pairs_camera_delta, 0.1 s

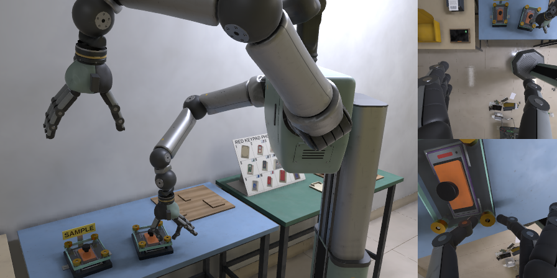R -156 367 1343, -1 95 30, 97 -7 25, 32, tips 0 -26 145, 23 101 130, 0 24 146, -23 103 129. L -267 -29 776, -21 87 44, 86 -5 51, 126, tips 0 76 145, 23 -74 147, 0 -74 147, -23 -74 147. Base. Camera 1588, 1 -96 -29

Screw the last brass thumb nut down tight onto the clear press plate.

R: position x=+0 y=+0 z=-1 rotation rx=+0.2 ry=-28.6 rz=-8.9 grip=-9 thumb thumb_x=+0 thumb_y=+5 thumb_z=+0 index index_x=+0 index_y=+1 index_z=-1 middle middle_x=+0 middle_y=-5 middle_z=+0 ring ring_x=+0 ring_y=+0 ring_z=+0 | L: position x=+0 y=+0 z=+0 rotation rx=-0.1 ry=+0.0 rz=+0.0 | base forward=+0 left=+0 turn_left=+0.0
